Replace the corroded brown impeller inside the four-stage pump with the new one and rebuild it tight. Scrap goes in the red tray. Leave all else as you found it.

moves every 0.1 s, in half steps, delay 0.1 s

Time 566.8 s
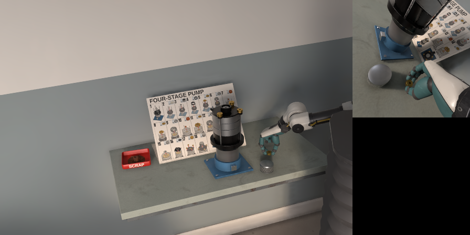C525 R588707593500600500415500552014t514531625i524560626m506559625r490541557l478541552e674631542

R498470500
R492442498500506500500i498491497r499501499
R482414499500512500500t502513496r500502499
R474392499500518500500
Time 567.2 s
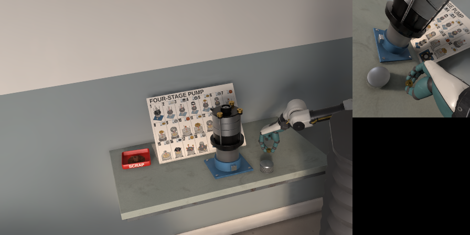C525 R587700593500600500416500555013t514531624i524560626m506559625r490542556l478542551e677627546

R468378498500522498500t502514496
R466374497500524498500
R464370499500524500500
R464368499500524500500
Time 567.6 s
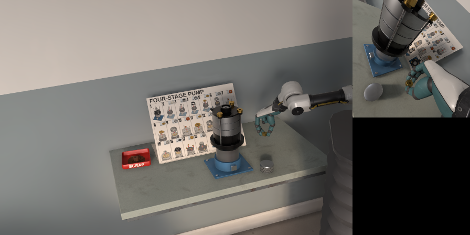C525 R582677593500600500425500567013t514531624i524560626m506559625r490543556l478542551e677619556

R465370499500524500500
R460370498
R449376498500502498500
R433392497500476498500
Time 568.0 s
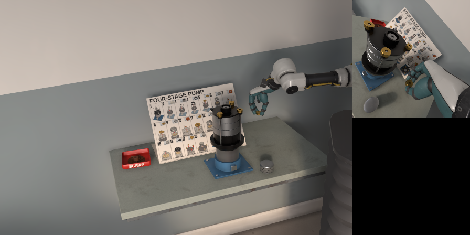C525 R575652594499600500434499575013t514531624i524560626m506559625r490543556l478542551e670611567

R419416497498446500500
R413442497500424500500
R414466500500414500500
R419482499500410500500
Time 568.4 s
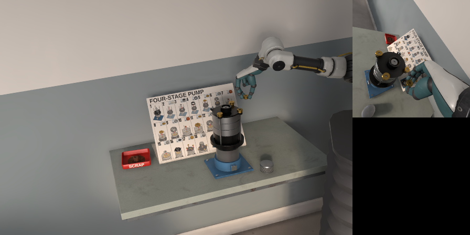C525 R560637594501600500412501547013t514531624i524560626m506559625r490543556l478542551e655613569

R423488499500410500500
R423490499502410502500
R425492498502410502500
R429492497502414502500
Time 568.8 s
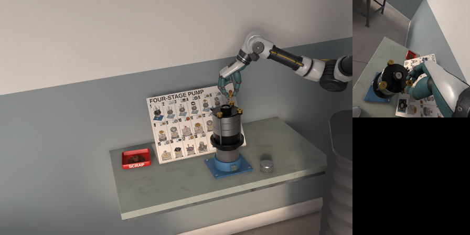C525 R544635594501600500401501488013t514531624i524560626m506559625r490543556l478542551e630616565

R436494496500420500500i498490496
R445496498500428500500
R462504499502436500500
R476512497502444502500
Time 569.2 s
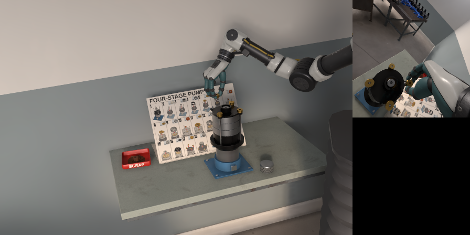C525 R532635594501600499420500440013t514531624i524560625m506559625r490543556l478542551e605606561

R486520497502448500500
R493526497502458500500
R499530496502468500500
R503524496500482500500
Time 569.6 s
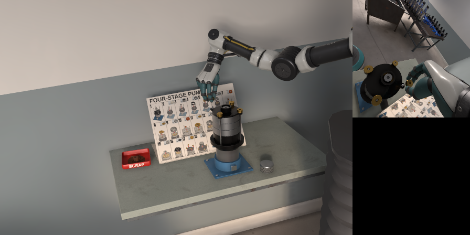C525 R529640594500600500443500418013t514531624i524560625m506559625r490543556l478542551e593594558

hold
hold
R505496497502500500500
hold
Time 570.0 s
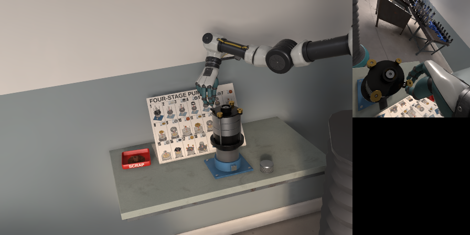C525 R529642594500600499448500414013t514531624i524560625m506559625r490543556l478542551e591590558

hold
hold
R505496493
R510496492
hold
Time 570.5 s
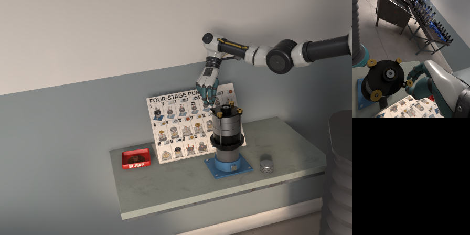C525 R529643594500600500448500414013t514531624i524560625m506559625r490543556l478542551e592593558

hold
R503494494
hold
hold
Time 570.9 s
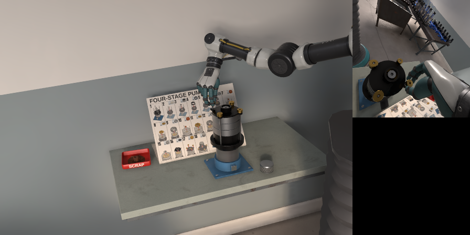C525 R530643594500600500448500414013t514531624i524560625m506559625r490543556l478542551e593594558

hold
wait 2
R505494495
R505494493t501513496i498490497m500496499
hold
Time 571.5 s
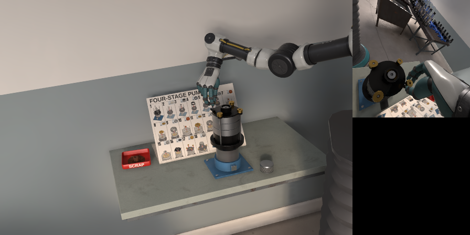C525 R530642593500600500448500414013t514531624i524560625m506559625r490543556l478542551e593595558

R505496495
hold
hold
R501494496
R498494498
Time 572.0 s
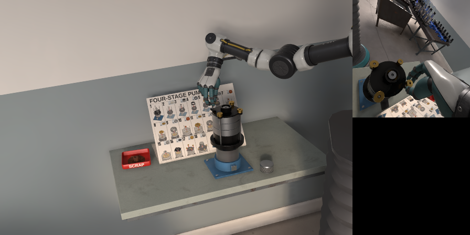C525 R530642593500600500448500414013t513531624i523560625m506560626r490543556l478542551e594595558

hold
hold
hold
R503502496
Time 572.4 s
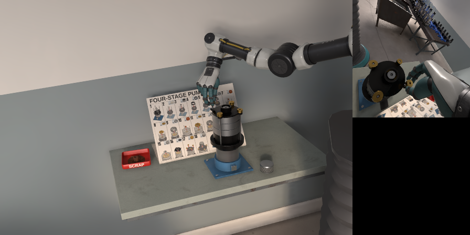C525 R529642593500600500448500414013t513531624i523560625m506560626r490543556l478542551e593594558

R503508496
R503514496
R503512496
R503508496
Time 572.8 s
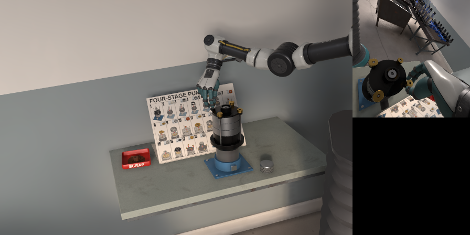C525 R529645593500600500448500414013t513531624i523560625m506560626r490543556l478542551e592593558

hold
hold
R502498498502518500500
R502498498502536500500
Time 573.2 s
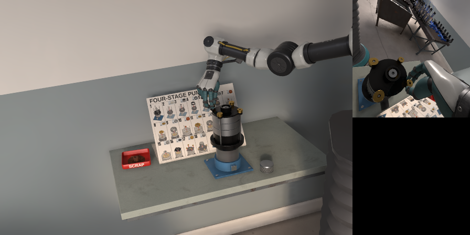C525 R529646594500600500446500416013t514531624i524560625m506559626r490543556l478542551e593595558

R505496497500548500500
R504496499500548500500
R502498498500554500500t504513497i498489496m500495498
R502498498500572500500
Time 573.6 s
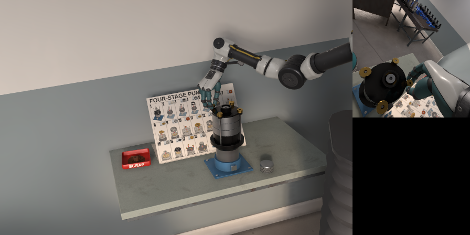C525 R529646594501600500422501438013t513532624i524560625m506560626r490543556l478542551e604608558

R504498499500592500500
R505498497502604500500
R505498497502610500500
R505498497502614502500
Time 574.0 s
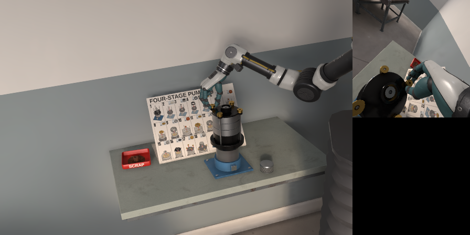C525 R530646594501600500400501498013t514532625i524560625m506560626r490543556l478542551e616621554

R505498497500616502500
R505498497500618500500
R505498497500620498500
R505498497500618498500
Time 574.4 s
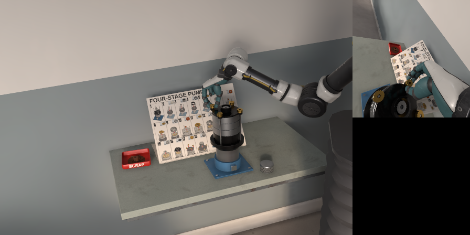C525 R530646594500600499428500569013t515532625i524560625m506559626r490543556l478542551e611629540

R505498495502618498500
R505498495502616498500
R503496494500618498500
R503496494500614498500
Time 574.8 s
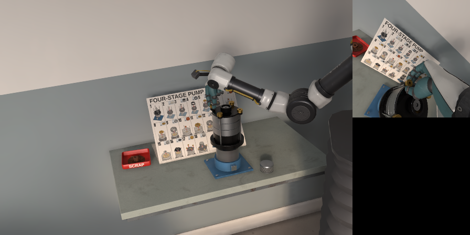C525 R530646594499600500498500600013t515531625i524560625m506559625r490543556l478542551e597624530

R503496494500614498500
R503496494500600498500
R503496496500582500500t501513496m500497498
R503496496500568500500
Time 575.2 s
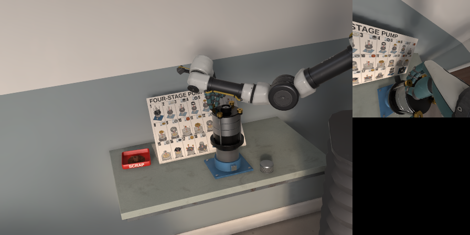C525 R530646593500600500561500579013t515531625i524560625m506559625r490543556l478542551e583609531

R503496496500558500500
R505496495500538500500
R505496495500516500500
hold
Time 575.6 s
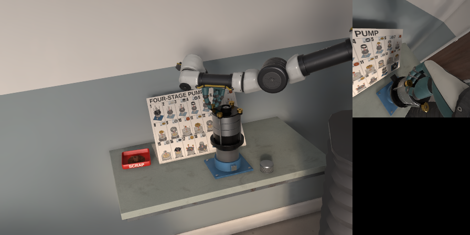C525 R530646593500600500580500560013t514531625i524560625m506559625r490543556l478542551e577597533

hold
Ri498490496
R503496494500500500500t501506498i499495498m500498499
Rt500499500i500501500m500501500
R503496496500494500500t500498500i500503500m500503500
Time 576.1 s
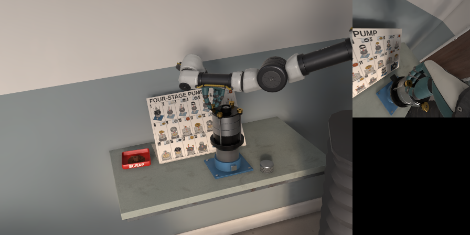C525 R530646593500600500581500559015t514530625i524560625m506560625r490543556l478542551e577596533

R502496498500484500500t500496500i500504500m500505500
R500498498500464500500t500494500i500507500m500507500r500498502l500499502
R500496498500444500500t501496500r500499503l501498503
R503498496500430500500t501499500i500504500r500498506l501498505
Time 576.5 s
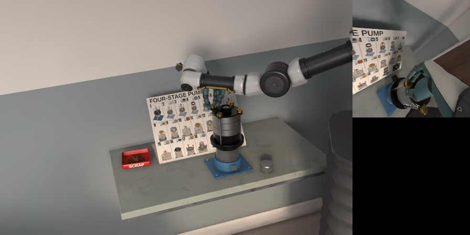C525 R530646593500600500566500575027t514525625i524567625m506566625r490542558l478541553e581606531

R502496498500416500500i500501500l500499503
R502496498500400500500m500501500l500500502
R502496498500388500500r500500502l500500502
R503496496502386500500r500500502
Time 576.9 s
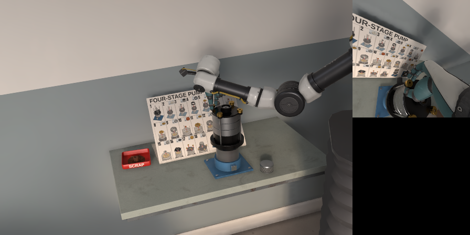C525 R530646593501600499509501600027t515525625i524568625m506568625r490541562l478540556e594622529

R502496498502384502500r500500502
R500496498500386500500r500500502l501500502
R500494498500386500500r500500502
R501494496500386500500
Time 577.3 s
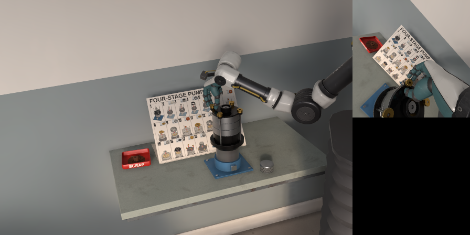C525 R530646593501600500437500577027t515525625i524568625m506568625r490541565l479539559e609629537

R501496496500384500500r500499501l500500501
R500496498498384500500
R502496498498386500500
R502494498498388502500
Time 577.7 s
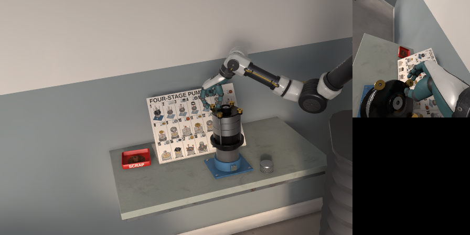C525 R530646593501600501401501511027t515525625i524568625m506568625r490540566l479539559e617624552

R500496498498388502500
R500494498498390500500
R500494498498406500500
R501494496498428500500
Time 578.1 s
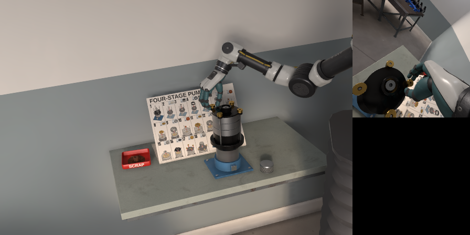C525 R530646593500600501418501443027t515525625i524568625m506568625r490540566l479539559e607610558

R503496496500444500500
R502494498500450500500
R503494496500454500500
R503494496500470500500
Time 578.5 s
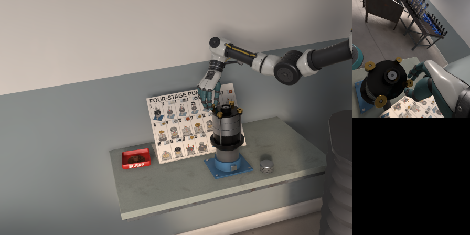C525 R530646594500600500443500418027t515525625i524568625m506568625r490540566l479539560e595597558

hold
hold
hold
Rt500506500i500495500m500496500
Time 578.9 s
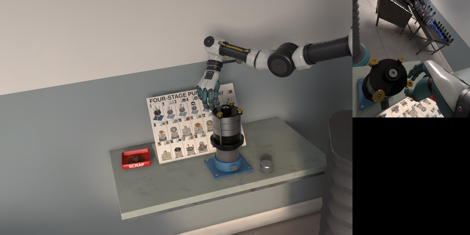C525 R530646594500600500448500414027t515525625i524568625m506568625r490540566l479539559e592594558

R503496494500498500500
Rt500506500i500495500m500496500
R503494494500502500500t500505500i500495500m500495500
R503496496502510500500t500500499
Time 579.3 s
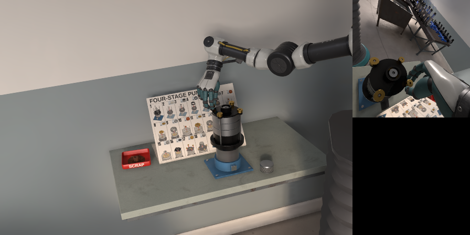C525 R530646594500600500448500414017t515531625i524562625m506563625r490540566l479539560e592593558

R503496496502520500500t500504499i500499500m500499500
R505496497500536500500t501514496i499495498m500496498r500500498l500500498
R505496497500552500500t502523492i498491496m500493496r500500497
R503496496500560500500t503518494i498492497m500493497l501500497
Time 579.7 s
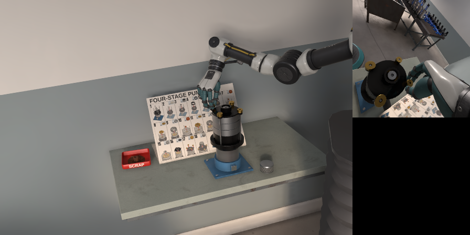C525 R530646594501600500431501428013t514534624i524561625m506562625r490540564l478539558e601604558

R501496494500570502500t503518494i498491497m499491496r500500497
R501496494500586502500i498490497r500500497l501501498
R501496496500602500500t503518494l501501498
R501494496500610500500t504520493i498489496m500491496r500500497l500500498
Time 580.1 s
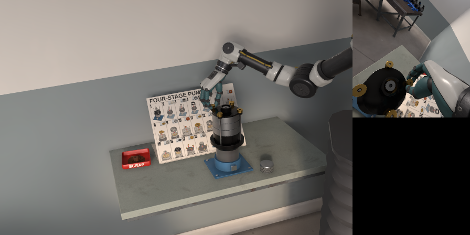C525 R530646593501600500403501475012t514534624i524561625m505562625r490540561l479540555e615618557

R499496496500612500500t504522492i498488496m500489496l500500498
R501496496500614502500t504523491i498487495m500489495r500501497l500500498
R500494498500614500500l500501498
R500496498502616500500t504522492i498488496r500501498l500501498
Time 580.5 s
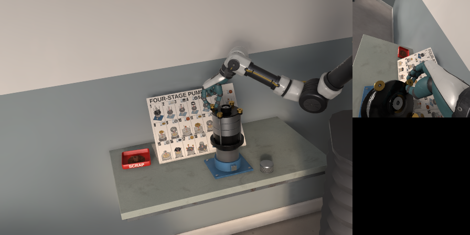C525 R530646593500600499413500549011t515534624i524561625m506561625r490541558l479540553e615628545

R500494498502614498500t503521492m500490496r500501498
R500494498502614498500t503520492i497489496m500491496l500501499
R500496500500614498500t503519493m500492497r499501499l500501499
R502496500500614498500t503518494i497490497r499502499
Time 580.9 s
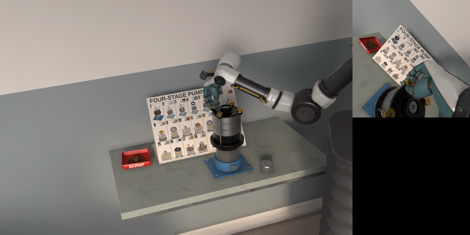C525 R530646593500600500471500596012t515534624i524560625m506561625r490542556l478542551e602627532

R502494498500614498500m500493497
R502494498502612498500
R504494499502604500500t502517494i498491496m500494497
R504494499502588500500t502516495i498491497
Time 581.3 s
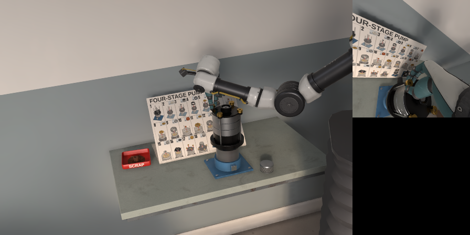C525 R529646593500600500544500590012t515533624i524560625m506560625r490543556l478542551e586614530

R504494499500572500500i498492497m500495498
R504494499500564500500t502518494i498491497
R504494499500550500500m500494498
R505494497500526500500
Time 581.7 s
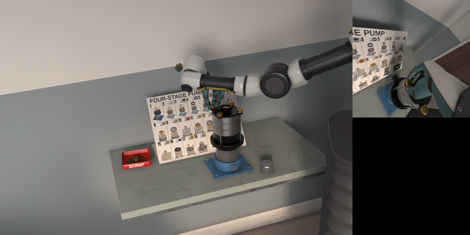C525 R529646593500600500578500563013t515533624i524561625m506561625r490543556l478542551e577598532

hold
Rt502517494
hold
Rt501512496i499494498m500496498
Rt500504499i500498499m500499499
Rt500499500i500501500m500501500
R505496497500496502500t500497500i500503500m500503500
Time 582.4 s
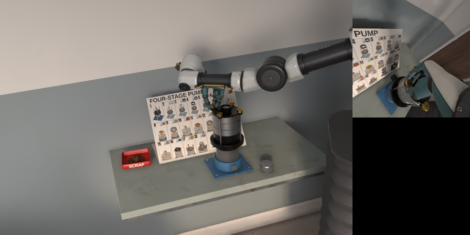C525 R530646593501600500580499560015t515531625i524561625m506561625r490543556l478542551e576596533

R505498497500486502500t500496500i500505500m500505500
R503500496500464500500t500494499i500507500m500507500r500498504l501498503
R503498496500444500500i500505500m500505500r500499504l500499503
R501498496500432500500t500498499i500502500r500498507l501498506
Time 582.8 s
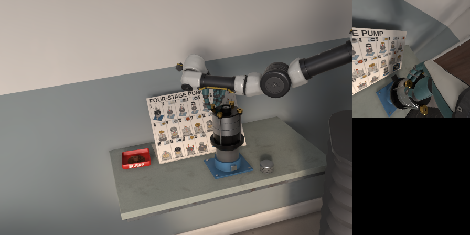C525 R530646593500600500567500575027t515525624i524568625m506567625r490541558l478541553e581606531

R500496498500418500500t500500501r500500504l500499503
R500496498500402500500t500501500l500500502
R502496498500392500500r500500502l500500502
R505496497500386500500t500501500r500500502
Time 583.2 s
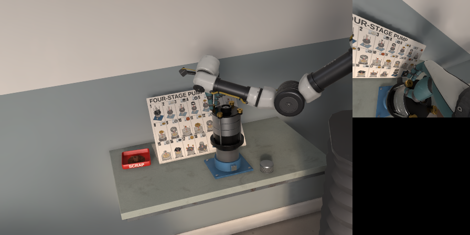C525 R530646593500600499510501599027t515526624i524568625m506568625r490541563l478540557e594622529

R502496498502386500500r500500502
R500496498502384500500r500500502l501500501
R500496498500384500500l501500501
R501496496498386500500r500499501
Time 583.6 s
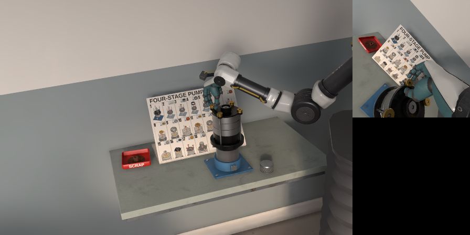C525 R530646593501600500438500578027t515526624i524568625m506568625r490541565l479540559e609629537

R501496496498386500500r500499501l500499501
R501496496500386502500
R502496498498386502500
R502496498498386502500
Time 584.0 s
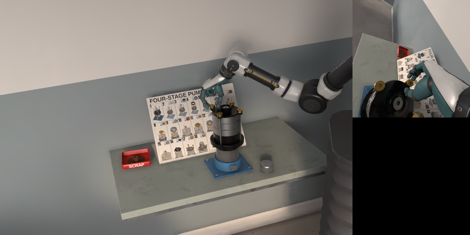C525 R530646593501600501401501512027t515526624i524568625m506568625r490540566l478539560e617624552

R500494500498388500500
R500494498498390500500
R500494498498404500500
R501494496498426502500
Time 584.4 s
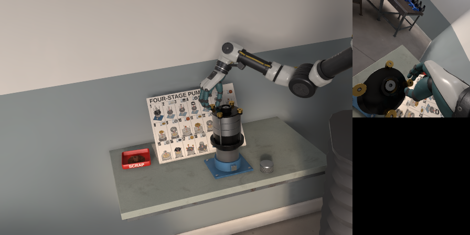C525 R530646594501600500417501444027t515526624i524568625m506568625r490540566l478539560e607611558

R503496496500444500500
R503494496500450500500
R503494496500452500500
R503494496500468500500
